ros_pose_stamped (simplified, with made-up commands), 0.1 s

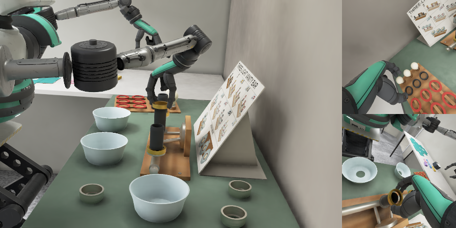R 504 122 155, 0 0 -100, -78 62 -1, 43, tips 15 16 124, 24 75 125, 7 73 125, -10 42 56, -22 41 51. L 422 606 227, 0 0 -100, -100 6 0, 55, tips 15 -11 124, 23 -82 125, 7 -81 125, -10 -40 66, -21 -39 59. Base. Camera 534 -945 457, 0 95 -30, 100 2 6
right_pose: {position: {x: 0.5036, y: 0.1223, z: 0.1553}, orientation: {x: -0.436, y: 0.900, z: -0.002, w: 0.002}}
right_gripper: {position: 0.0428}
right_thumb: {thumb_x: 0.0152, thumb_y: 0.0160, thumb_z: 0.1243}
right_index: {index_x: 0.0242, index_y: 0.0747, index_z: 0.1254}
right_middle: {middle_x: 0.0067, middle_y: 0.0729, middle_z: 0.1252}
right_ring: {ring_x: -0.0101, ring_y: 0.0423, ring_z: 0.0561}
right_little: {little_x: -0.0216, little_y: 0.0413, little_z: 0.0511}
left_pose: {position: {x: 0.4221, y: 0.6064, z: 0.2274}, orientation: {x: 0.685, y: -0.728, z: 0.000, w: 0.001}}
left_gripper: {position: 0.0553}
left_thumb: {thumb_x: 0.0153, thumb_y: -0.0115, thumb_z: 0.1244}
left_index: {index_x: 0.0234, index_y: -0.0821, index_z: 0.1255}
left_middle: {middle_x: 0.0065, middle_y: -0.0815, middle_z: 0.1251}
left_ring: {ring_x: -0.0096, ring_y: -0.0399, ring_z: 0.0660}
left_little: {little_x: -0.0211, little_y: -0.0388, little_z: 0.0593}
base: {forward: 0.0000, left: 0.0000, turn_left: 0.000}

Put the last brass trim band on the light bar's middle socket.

right_pose: {position: {x: 0.5035, y: 0.1218, z: 0.1405}, orientation: {x: -0.436, y: 0.900, z: -0.002, w: 0.002}}
right_gripper: {position: 0.0283}
right_thumb: {thumb_x: 0.0170, thumb_y: 0.0387, thumb_z: 0.1194}
right_index: {index_x: 0.0228, index_y: 0.0629, index_z: 0.1232}
right_middle: {middle_x: 0.0063, middle_y: 0.0611, middle_z: 0.1214}
right_ring: {ring_x: -0.0102, ring_y: 0.0426, ring_z: 0.0558}
right_little: {little_x: -0.0209, little_y: 0.0413, little_z: 0.0513}
left_pose: {position: {x: 0.4221, y: 0.6061, z: 0.2273}, orientation: {x: 0.685, y: -0.728, z: 0.000, w: 0.001}}
left_gripper: {position: 0.0556}
left_thumb: {thumb_x: 0.0152, thumb_y: -0.0110, thumb_z: 0.1244}
left_index: {index_x: 0.0234, index_y: -0.0820, index_z: 0.1255}
left_middle: {middle_x: 0.0065, middle_y: -0.0816, middle_z: 0.1251}
left_ring: {ring_x: -0.0098, ring_y: -0.0403, ring_z: 0.0655}
left_little: {little_x: -0.0212, little_y: -0.0389, little_z: 0.0587}
base: {forward: -0.0001, left: -0.0002, turn_left: 0.000}
